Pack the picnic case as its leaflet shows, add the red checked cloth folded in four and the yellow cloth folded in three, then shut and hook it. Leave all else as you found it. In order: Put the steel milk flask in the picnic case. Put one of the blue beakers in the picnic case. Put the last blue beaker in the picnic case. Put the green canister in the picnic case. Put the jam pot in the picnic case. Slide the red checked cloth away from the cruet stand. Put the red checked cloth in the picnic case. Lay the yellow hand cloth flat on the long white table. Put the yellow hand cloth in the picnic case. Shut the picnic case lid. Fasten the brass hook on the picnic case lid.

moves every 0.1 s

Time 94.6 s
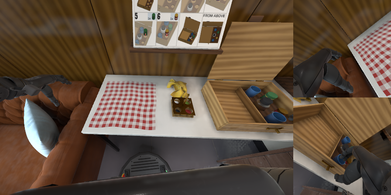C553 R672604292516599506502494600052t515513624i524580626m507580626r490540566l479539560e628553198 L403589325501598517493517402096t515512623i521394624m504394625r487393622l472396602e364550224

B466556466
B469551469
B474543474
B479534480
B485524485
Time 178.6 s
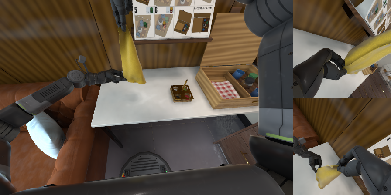C553 R480532357500600500449500586000t515538625i524547625m507550626r490543556l478542551e564506307 L472593354595522479484478404000t515461625i524446626m506448626r490460566l479461559e383576272

Lt500494499i500506499m500505499
Lt500492499i500506499m500505499
Lt500493498i499503499m499504498
Lt501488496i498505498m499507496r500500498l500500498
Lt501486496i498506498m499509496r500500497
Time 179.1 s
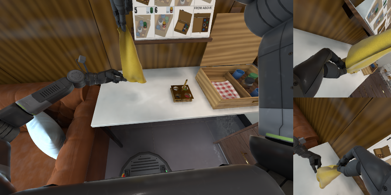C553 R480532357500600500449500586000t515538625i524547625m507550626r490543556l478542551e564506307 L472593354595522479484478404000t514462626i524451625m507450627r490460566l479461559e383576272

Ll501500497
Lr500500497
Lr500500497l501499497
Lr500500497
Lr500500497l500500498
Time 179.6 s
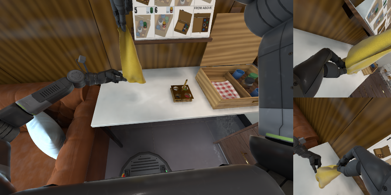C553 R480532357500600500449500586000t515538625i524547625m507550626r490543556l478542551e564506307 L472593354595522479484478404000t515461626i525450626m508450627r490460561l479460555e383576272

Lr500500497l500500498
Ll500500498
Lr500499498l500499498
hold
R502499498 L501498498500500501500r499499499l500499499
R505502496499500500500 L500497496499501502500r499499499l500499499
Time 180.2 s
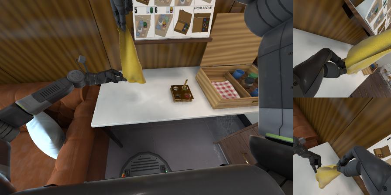C553 R480532356500600500449500586000t515538625i524547625m507550626r490543556l478542551e564506307 L472593353595522479484478404000t515461626i525450626m508450627r490459558l479459552e383576272

R508505493 L499494493498502505500
R512511489497501500500 L499490489497503509500r500499499
R516515485497501500500 L498486486496504513500r500499499
R519518483495502501500 L497484483496505516500
R520519482495501501500 L497484481496506517500r500499499
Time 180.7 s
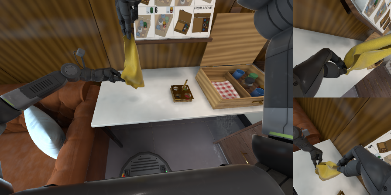C553 R486538351499600496450503587000t515538625i524547625m507550626r490543556l478542551e572508307 L470589348590535473483470406000t515461626i524450626m508450627r490458556l478459551e380566272

R520519482495501501500 L497483481497507518500e496468502
R520520481495501500500 L497484481498507518500e498470503
R520520481495501500500 L496483481500507518500e499473502
R520520481495501500500 L497484480501507518500e500477502
R520519482495501501500 L497483480502508519500e502477504
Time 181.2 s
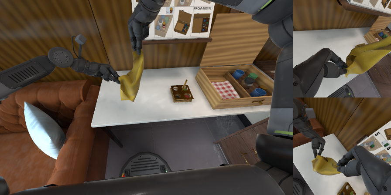C553 R494548343498599488452510587000t515538625i524547625m507550626r490543556l478542551e583512307 L467583339572558463483463409000t515461626i524450626m508450627r490457556l478459551e378553273

R520520482495501501500e522508495 L498484480503508519500e503477504
R520520482495501500500 L499484481505509518500
R520519481495501500500 L499483480506509518500
R520520481495501500500 L498484480507510518500
R520520482495501501500 L497484480508510517500
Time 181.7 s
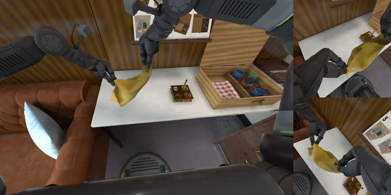C553 R504558334497598480453516587000t515538625i524547624m507550626r490543556l478542551e594517304 L465577330545580461482465408000t515461626i524450626m508450627r490457556l478459551e379542274

R520520482495501501500 L498485480508510517500
R519519482495501501500 L498485479509510516500
R518518483495501500500 L498485480510510515500
R516516485496501500500 L498487482509510513500
R512511488497500500500 L498490486507507510500
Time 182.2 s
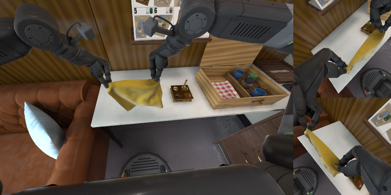C553 R512568326496596473454522586000t515538625i524547624m507550626r490543556l478542551e603523301 L462571321517594469475474407000t515461626i524450626m508451627r490457556l478459551e380535274

R508507492498500500500 L499494490504505506500
hold
R501501498
L500499499500500500500
R500499499
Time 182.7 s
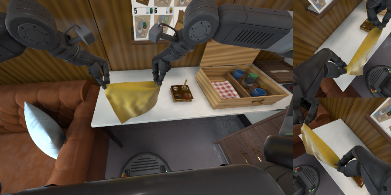C553 R514570324496596471454524586000t515538625i524547624m507550626r490543556l478542551e605524300 L461570319511595472472476407000t515461626i524450626m508451627r490457556l478459551e380533274

hold
hold
hold
R499499500
hold
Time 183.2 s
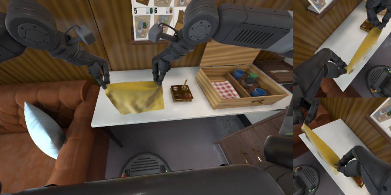C553 R514570324496596471454524586000t515538625i524547624m507550626r490543556l478542551e605524300 L461570319511595472472476407000t515461626i524450626m508451627r490457556l478459551e380533274

hold
hold
hold
hold
hold
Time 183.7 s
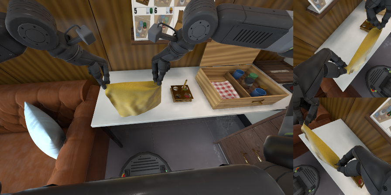C553 R514570324496596471454524586000t515538625i524547624m507550626r490543556l478542551e605524301 L461570319511595472472476407000t515461626i524450626m508451627r490457556l478459551e380533274

hold
hold
hold
hold
hold
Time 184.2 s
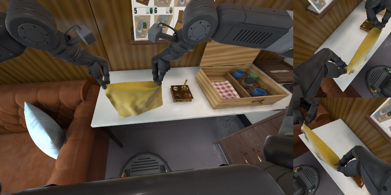C553 R514570324496596471454524586000t515538625i524547624m507550626r490543556l478542551e605524301 L461570319511595472472476407000t515461626i524450626m508451627r490457556l478459551e380533274

hold
hold
hold
hold
hold
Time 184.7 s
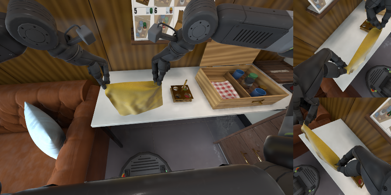C553 R514570324496596471454524586000t515538625i524547624m507550626r490543556l478542551e605524301 L461570319511595472472476407000t515461626i524450626m508451627r490457556l478459551e380533274

hold
hold
hold
hold
hold
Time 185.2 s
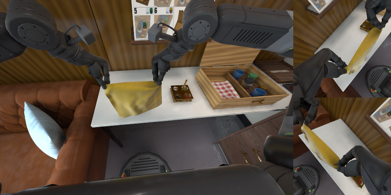C553 R514570324496596471454524586000t515538625i524547624m507550626r490543556l478542551e605524301 L461570319511595472472476407000t515461626i524450626m508451627r490457556l478459551e380533274

hold
hold
hold
hold
hold
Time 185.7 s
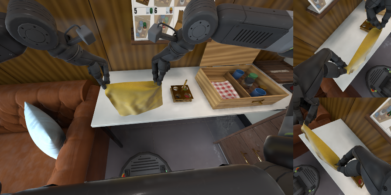C553 R514570324496596471454524586000t515538625i524547624m507550626r490543556l478542551e605524301 L461570319511595472472476407000t515461626i524450626m508451627r490457556l478459551e380533274

R501506496499500500500 L500503497499500500500
R502515494498500499500 L500508494498501501500
R503529491497499498500e502509502 L500518491496501501500e498503499
R503538491496499498500e501513504 L500526490496501501500
R502544495e501516505 L500534495497501501500
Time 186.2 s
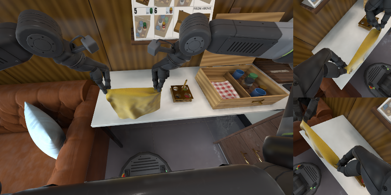C553 R514579322498594467454528584000t515538625i524547624m507550626r490543556l478542551e605527301 L461576316509594468471472408000t515461626i524450626m508451627r490457556l478459551e380535273

R501544502 L499537502
R500541512 L498537512500500500500
R499537521501500501500 L498536521502499499500
R498533527503501501500 L498533527503499499500
R498531529503501501500 L497532531
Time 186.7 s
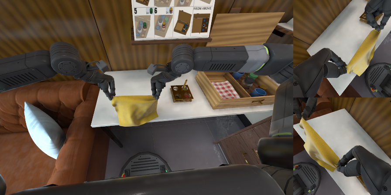C553 R514599328497594467454528584000t515538625i523546624m507550626r490543556l478542551e604537305 L461594323510594468471472408000t515461626i524450626m508451627r490457556l478459551e380543276

R497528530 L497531533502500500500
R497526530e489511509 L496531534
R497525529500500500500 L497529533500500500500
R498525528 L497530533e515511517
R498524528499500500500 L497529533499500500500
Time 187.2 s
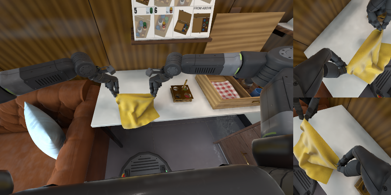C553 R513612343497594467454528584000t515538625i523546624m507550626r490543556l478542551e598544310 L459609339510594468471472408000t515461626i524450626m508451627r490457556l478459551e385550283

R498524528499500499500 L497529534
R497524528 L497530534499500501500
R497524528499500499500 L497530534499500501500
R497523529498499499500 L497528533498500501500
R497523529497499499500 L498527533497501501500
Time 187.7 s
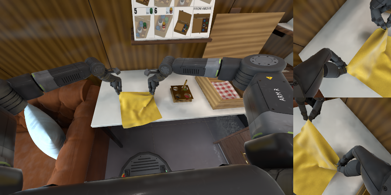C553 R511625357499593464454531583000t515538625i523546624m507550626r490543556l478542551e589552314 L457624356509593465471469409000t515461626i524450626m508451627r490457556l478459551e395558291

R497523530495499498500 L498525533495501502500
R497523530494499496500 L498524532493501502500
R497522530493499496500 L498522531492501502500
R497520527493499496500i493483491 L498521528493502502500
R498516521494499497500 L498516521494501502500
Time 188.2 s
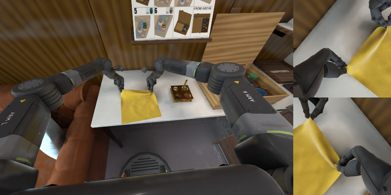C553 R510636371504589454454543578000t515538625i524546624m507550626r490543556l478542551e571562318 L456636371505588454470457415000t515461626i524450626m508451627r490457556l478459551e416566302

R499510513496499498500i493483491 L498510513496501502500
R500504506t505543476 L499504506
L500500501
hold
hold
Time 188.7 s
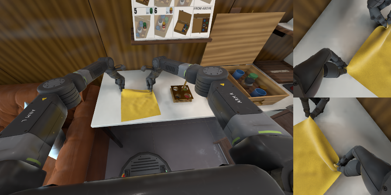C553 R509639374506587451454546576000t515538625i524546624m507550626r490543556l478542551e562565319 L456639374503587450470454417000t515461626i524450626m508451627r490457556l478459551e426568305

hold
hold
hold
L499499498
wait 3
R501499500 L500499498
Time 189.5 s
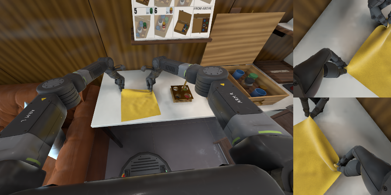C553 R509639375506587451454546576000t515538625i524546624m507550626r490543556l478542551e562565319 L455639374503587451470454417000t515461626i524450626m508451627r490457556l478459551e426568305

R501500502 L499499496
R501501504 L499500494
R502501504t505542477 L498501492m498507496
R502501504t503530485i496492496m498489492r500499502l500499501 L498501492t501493497i499500500m499501497r500501502l500501501
R502500503t501506496i500509501m500506498r500499503l501499503 L498500494t501505499i500489501m499488499r500502506l501502505
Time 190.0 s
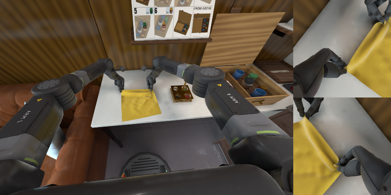C553 R510640377506587451454546576000t516538625i523547624m508550626r490543556l478542551e560566318 L455640372503587451470454417000t514461626i524450626m507450627r490458556l478459551e422568304

Rt499488499i501519501m500517500r500498508l501497506 Lt501514499i500486500m499484498l501503506
R501499501501500500500t500483500i501519501m499519501r500499505l501498507 L500499499501499500500t500516499i500482499m499482499l500501507
R501498502504501501500t499482501i500518500m498517501 L500497501504499499500m500489499r500500502l500500504
R502496504508501503500t500493500i500508500m499506500r500500502 L498496504508498498500t500505500i499493500m500495501r500500502e484496496
R503493507512502506500t500499500i500502500m499504501r500500502l500500501e529492500 L496493507513498497500t500501500m500497501r500500502l500500501
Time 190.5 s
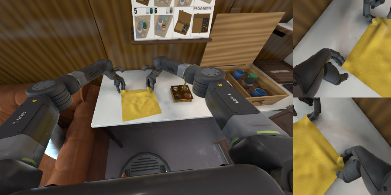C553 R510639379505589455454542579032t515523624i524571626m506570625r490541563l479539559e562566318 L454639373505589455470458414031t515476624i524430625m506431625r490459563l479461559e418568302

R503491508516503508500i500499500r500500502 L496491508517497496500m500500501r500500502
R504485506518504509500m500499500 L496485505519497495500i500501500r500500502
R504481502518504509500r500499501 L496481501520496494500m500501500r500500502
R502477498517502509500 L498477495519498495500l501500500
R499478494515499507500t500497500i500503500m500503500r500499501 L501478489517501496500t500502500i500497500m500498500
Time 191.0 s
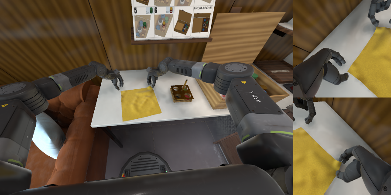C553 R511633382490598481455512588030t515524624i524570626m506570625r490540565l478539559e580560316 L452633376513598484473488404030t515476624i523431626m506431626r490460566l478461559e401564294

R492484492511493505500t500493500i500507500m500507500 L507484481512507497500t500507500i500492500m500492500
R485491492507488502500m500507500 L512491475507512499500t500507500
R479498493504483500500 L516498471503517501500e489498491
R476500493503481499500 L518500469502519502500e492499493
R475501492502479498500 L520502467501520502500e494499495
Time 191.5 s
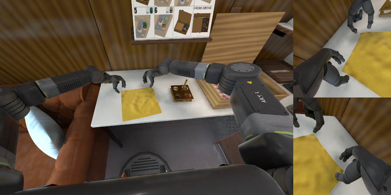C553 R504629380489599491437500578044t515517624i524576626m506577625r490540566l478539559e582560316 L458629365512599494454500411045t515483624i524423626m506423626r490459566l479461559e392562288

R474501491503479498500 L521501466501520502500
R474501491503479498500 L521501466502521503500
R475501492503480498500 L520501466502521503500
R475501492502480498500e473508504 L520501466502521502500
R475502492503480498500e473508503 L520502466502520502500
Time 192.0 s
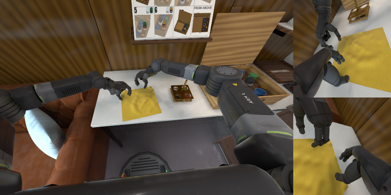C553 R492630376496600492415500552044t515517624i524577626m506577625r490540566l478539559e571565318 L467630350506600494427500432045t515483624i524423626m506423626r490459566l479461559e390563286

R475501492503479499500e472508502 L520501466502520502500
R476502491503479499500 L520502466502520502500
R475501492503479499500 L521501466502520501500
R475501492503480499500 L521501466502520501500
R476501492503480500500 L520500467503520501500e504501503
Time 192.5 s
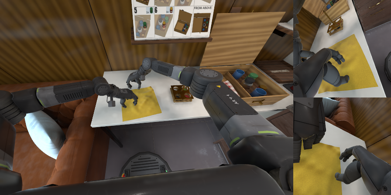C553 R479631373500600496402500520044t515517624i524577626m506577625r490540566l478539559e557568318 L477631334501600497408500460045t515483624i524423626m506423626r490459566l479461559e390564286

R479501492503482500500 L518501470503519501500e504500504
R484500494503486500500 L514501476502514500500
R489500495502490500500 L510501483501509500500
L506499491500505500500
hold
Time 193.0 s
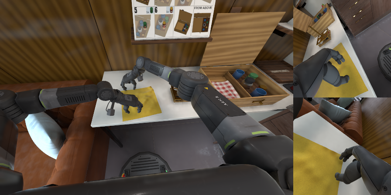C553 R472632371500600500400500498044t515517624i524577626m506577625r490540566l478539559e546570317 L483632324500600500402500481045t515483624i524423626m506423626r490459566l479461559e392564287

hold
hold
R501499499
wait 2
L501499500
hold
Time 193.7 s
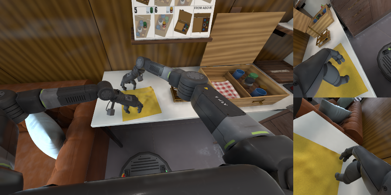C553 R472632371500600500400500499044t515517624i524577626m506577625r490540566l478539559e546570317 L483632324500600500402500481045t515483624i524423626m506423626r490459566l479461559e392564287

hold
hold
R501502500500499500500 L503503500
R502506501 L505507500500499500500
R503512502500498500500 L507513501500498500500
R503516502500497500500 L507517501500497500500
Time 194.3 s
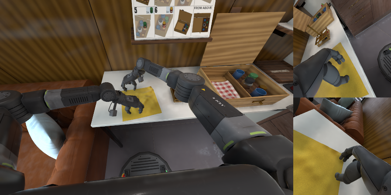C553 R473635372500600500400500497044t515517624i524577626m506577625r490540566l478539559e544571316 L484635324501600499402500480045t515483624i524423626m506423626r490459566l479461559e393566288

R503517502 L506518501
R502515501 L505516501501498500500
R502511500501499500500 L503511500
R501506499 L502506499
L501502499
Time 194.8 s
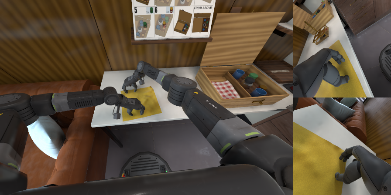C553 R473641373500600500400500494044t515517624i524576626m506576625r490540566l478539559e537574314 L486641325501600500403501477045t515483624i523423626m506423625r490459566l479461559e396570289

hold
Ri500501500
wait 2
R502501499 L501501499
R502502499 L501502499
Rt500499500 Li501500500
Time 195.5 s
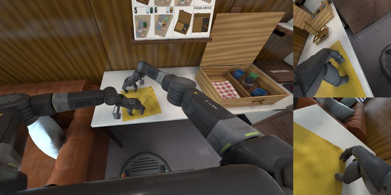C553 R473641373500600500400500494044t515517624i524576625m506576625r490540566l478539559e536574314 L486641325501600500403501477045t515483624i523424625m506423625r490459566l479461559e396570289

Rm500501500 L500502499
Rt500505500i500495500m500496500 Lt500494500i500505500m500505500
L500503499t500495500
Ri500495500m500496500 Lt500495500i500505500m500505500
R502503498t500504500i500495500m500496500 L500502499t500496500i500505500m500505500
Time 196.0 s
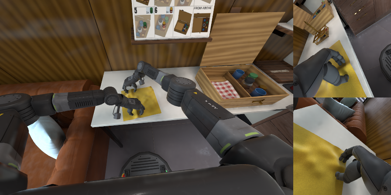C553 R473641373500600500400500494037t515520624i524572625m506572625r490540566l478539559e536574314 L486641326501600500403501477037t515480624i524428625m506428625r490459566l479461559e396570289

Rt500504500i500495500m500496500 Li500505500m500505500
R502502499t500504500i500495500m500496500 Lt500496500i500505500m500505500
Rt500505500i500495500m500496500 Lt501496500i500505500m500505500
Rt500505500i500495500m500496500 Lt501495500i500505500m500505500
Rt500505500i500495500m500496500 Li500505500m500505500
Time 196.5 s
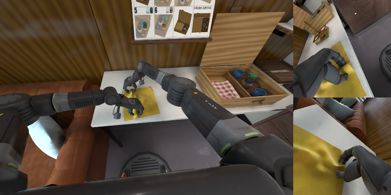C553 R473641373500600500400500494025t515525625i524565625m506566625r490540566l478539559e536574314 L486641326501600500403501477024t515475624i524435626m506436625r490459566l479461559e396570289

Rt500505500i500495500m500496500 L500503499t500495500i500505500m500505500
Rt500505500i500495500m500496500 Lt500495500i500505500m500505500
Rt500505500i500495500m500496500 Lt500495500i500505500m500505500
Rt500505500i500494500m500496500 L499502498t500495500i500505500m500505500
Rt500506500i500494500m500496501 Lt500494500i500505500m500506500
